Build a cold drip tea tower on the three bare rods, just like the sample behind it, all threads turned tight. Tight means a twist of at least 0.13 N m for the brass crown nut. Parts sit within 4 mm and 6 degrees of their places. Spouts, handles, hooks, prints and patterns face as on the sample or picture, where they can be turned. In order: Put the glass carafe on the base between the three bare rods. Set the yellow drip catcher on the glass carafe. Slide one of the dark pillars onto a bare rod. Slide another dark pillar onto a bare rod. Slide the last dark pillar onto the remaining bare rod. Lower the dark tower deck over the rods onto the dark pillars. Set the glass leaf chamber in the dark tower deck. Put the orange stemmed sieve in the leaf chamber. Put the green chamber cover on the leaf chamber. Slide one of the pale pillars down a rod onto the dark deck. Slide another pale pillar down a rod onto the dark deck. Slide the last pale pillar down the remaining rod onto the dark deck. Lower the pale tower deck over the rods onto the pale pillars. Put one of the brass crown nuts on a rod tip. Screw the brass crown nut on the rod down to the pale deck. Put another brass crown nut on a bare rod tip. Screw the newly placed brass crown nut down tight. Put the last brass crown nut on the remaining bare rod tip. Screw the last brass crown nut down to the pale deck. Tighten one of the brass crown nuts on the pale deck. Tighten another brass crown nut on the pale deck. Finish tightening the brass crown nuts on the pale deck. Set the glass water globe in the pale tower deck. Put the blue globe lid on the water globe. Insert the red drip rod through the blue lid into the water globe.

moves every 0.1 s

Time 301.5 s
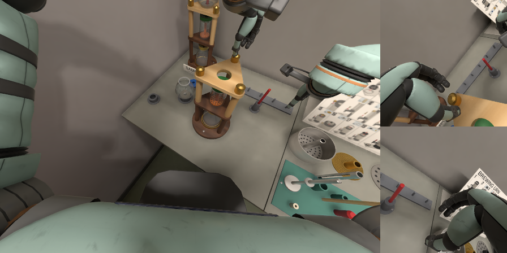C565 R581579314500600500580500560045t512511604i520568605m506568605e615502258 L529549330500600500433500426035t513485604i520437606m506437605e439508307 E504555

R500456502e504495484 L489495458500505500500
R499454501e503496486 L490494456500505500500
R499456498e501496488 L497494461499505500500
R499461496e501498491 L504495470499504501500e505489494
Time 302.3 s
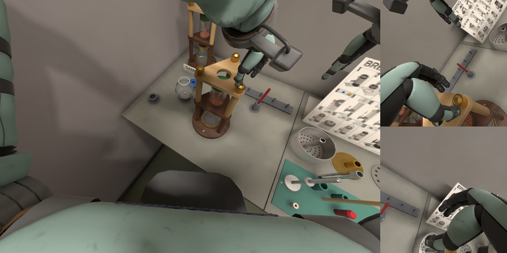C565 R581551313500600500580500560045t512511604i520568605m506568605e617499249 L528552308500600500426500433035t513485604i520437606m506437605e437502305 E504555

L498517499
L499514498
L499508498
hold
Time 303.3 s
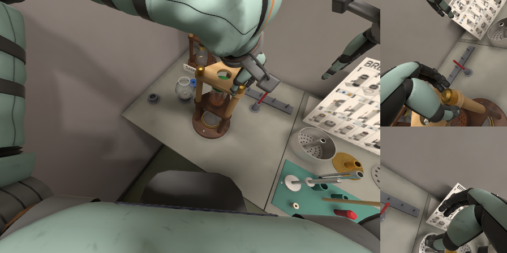C565 R581551313500600500580500560045t512511604i520568605m506568605e617499249 L528558307500600500426500433035t513484604i520437606m506437605e438506306 E504555

Li500506500m500505500
Lt500496500i500506500m500505500
Lt500497500i500506500m500504500
Lt500497500i500506499m500505500
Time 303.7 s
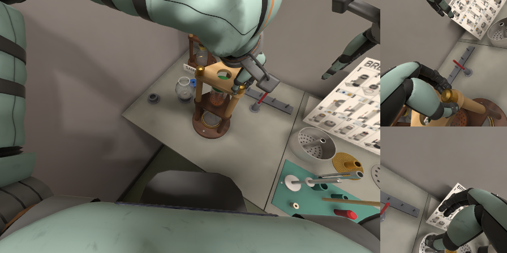C565 R581551313500600500580500560045t512511604i520568605m506568605e617499249 L528559307500600500426500433023t513479604i520445606m506443605e438506306 E504555

Lt500496500i500501499m500505500
Lt500501500m500505500
Lt500495499i500505499m500502499
Lt501485496i499511498m499506497
Lt502475491i498515495m499510494
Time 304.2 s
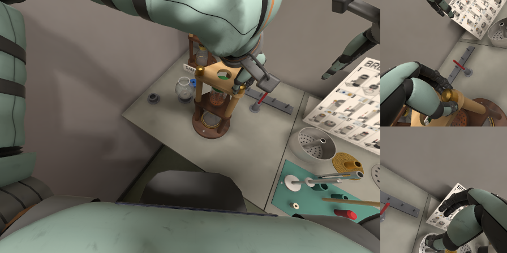C565 R581551313500600500580500560045t512511604i520568605m506568605e617499249 L528559307500600500426500433017t513477604i521447606m505446605e438506306 E504555

Lm499511495
L499498499500503500500t502482494i498512496m500508497
L498498499500508499500t502482494
L498498499500512499500t503481493
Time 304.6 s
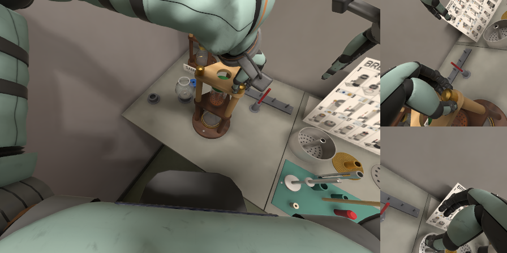C565 R581551313500600500580500560045t512511604i520568605m506568605e617499249 L528559307500600500420500440016t512476604i521447606m505447605e436507307 E504555

L499498499501513500500m500509496
L499498499501512500500t503479492i497513495
L499498499500512500500
L499498499500512500500i497514495m499510496
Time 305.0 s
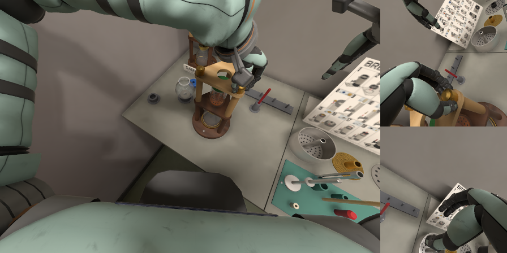C565 R581551313500600500580500560045t512511604i520568605m506568605e617499249 L528559307500600500410500456016t513476604i521447606m505447605e434512309 E504555

L499498499500512500500t503478492
L499498499500510500500t503477491m499510495
hold
Lt503476490i497515494m500510495
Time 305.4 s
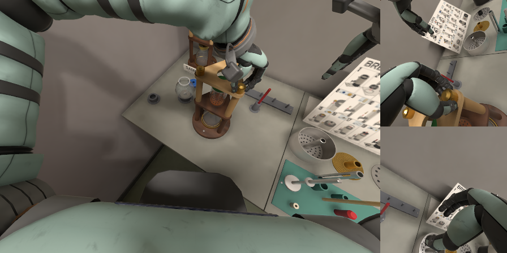C565 R581551313500600500580500560045t512511604i520568605m506568605e617499249 L528559307500600500406500466016t513476604i521447606m504447604e433516310 E504555

hold
Lt503475490m500511495
L499498499500504499500t505466483i496520491m500516492
L498498499500510499500t505464480i495521490m500517491
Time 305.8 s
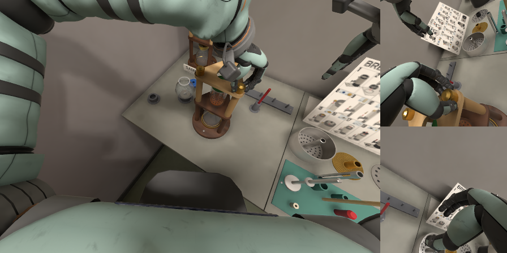C565 R581551313500600500580500560045t512511604i520568605m506568605e617499249 L528559308501600500404501471014t512475604i525450605m506447605e433517310 E504555

L498498499500513500500t506461479i494523490m499519491
L499498498500515500500i490520491m497521489
L499498498500515500500
L499498499500515500500t512462479
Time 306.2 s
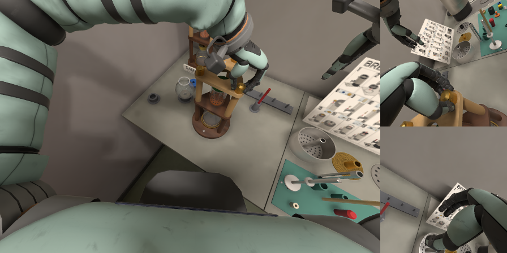C565 R581551313500600500580500560045t512511604i520568605m506568605e617499249 L528559307501600500400501493014t508475604i521450605m504447605e432522312 E504555

L499498501500512500500
hold
Lt510461478i495523489m501519490
hold
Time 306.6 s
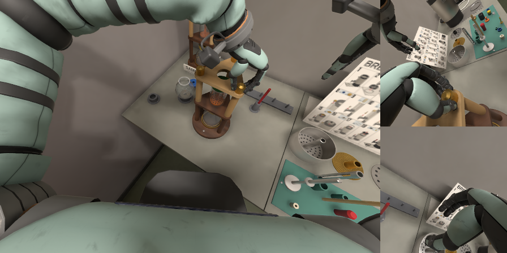C565 R581551313500600500580500560045t512511604i520568605m506568605e617499249 L528559307501600500400501501014t513476604i521449606m503449605e432525312 E504555

hold
hold
hold
L497499499
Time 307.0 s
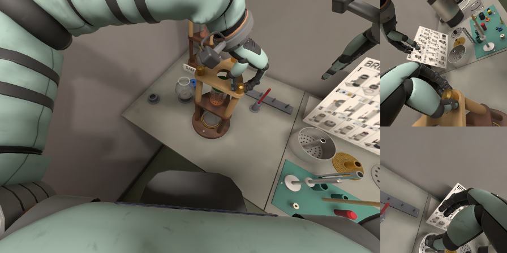C565 R581551313500600500580500560045t512511604i520568605m506568605e617499249 L528559308501600500400501501015t515476604i519448606m504449605e432525312 E504555

hold
L498499498500500501500t504461478i497525488m500518490
hold
hold
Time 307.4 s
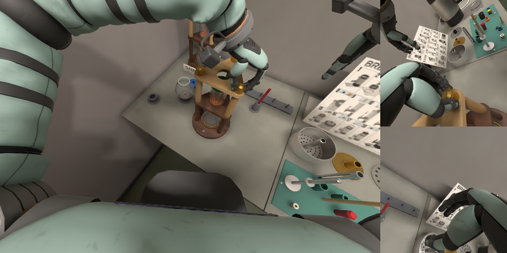C565 R581551313500600500580500560045t512511604i520568605m506568605e617499249 L528558308500600500400500500015t516476604i520448606m505449605e432524312 E504555

L497499498500506500500
L497499497500512500500t502461478
L498499497500513500500
L498499498499514500500
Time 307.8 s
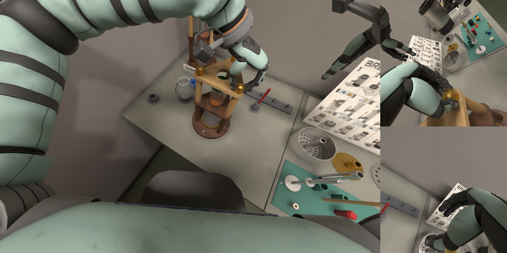C565 R581551313500600500580500560045t512511604i520568605m506568605e617499249 L528558307501600500401501517015t515475604i520447606m505448605e433528313 E504555

L497499498499514501500
L498499498500513501500
L498499498500508500500
L497499498500503500500
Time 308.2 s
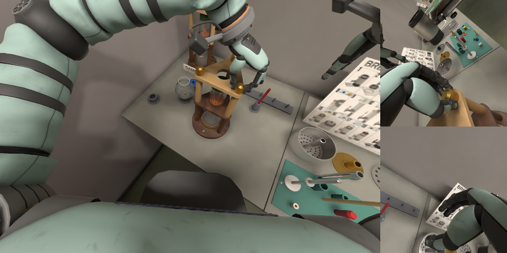C565 R581551313500600500580500560045t512511604i520568605m506568605e617499249 L528558307501600500405501531015t514475604i520448606m505448605e435531313 E504555

hold
hold
L498499498500506501500
L498499498500512501500
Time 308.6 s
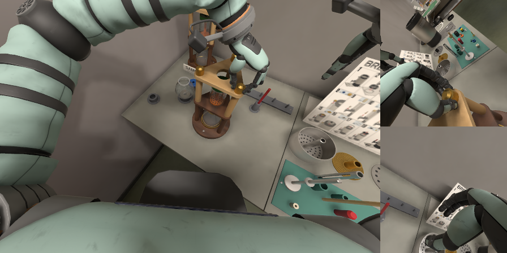C565 R580551313500600500580500560045t512511604i520568605m506568605e617499249 L528559307501600500407501537015t514475604i520448606m505448605e436531314 E504555

L497499498500514500500
L497499498500513500500
L498499498500508501500t503462479
hold
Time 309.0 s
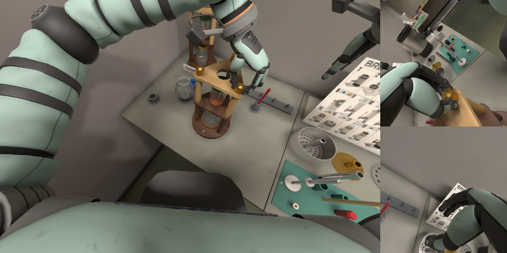C565 R580551313500600500580500560045t512511604i520568605m506568605e617499249 L528559307501600500413501550015t514475604i520448606m505448605e439533314 E504555

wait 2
Lt501479492i498513495m500510495
Lt500499500i500501500m500501500
Lt500501500i500499500m500499500
Lt500501500i499498500m500498500
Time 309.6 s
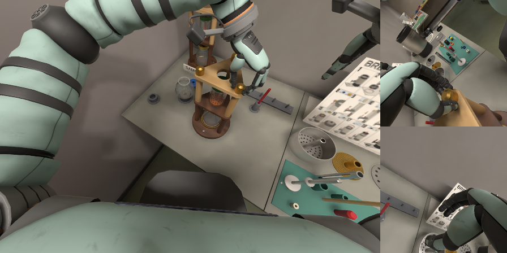C565 R581551313500600500580500560045t512511604i520568605m506568605e617499249 L528559307500600500414501550018t514477605i521446606m505446606e439533314 E504555

Lt500502500i499498500m500498500
L498499499t500502500i499498500m500498500
Lt500507500i499491499m500492500
Lt499508500i499488498m500488499
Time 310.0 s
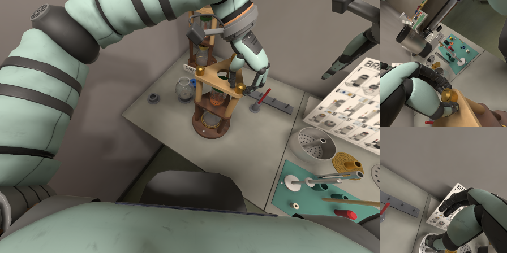C565 R581551313500600500580500560045t512511604i520568605m506568605e617499249 L528559307500600500414500550024t514480604i520443606m505443606e439533314 E504555

Li500491499
Lt499503500i500497500m500497500
Lm500501500
Li500502500
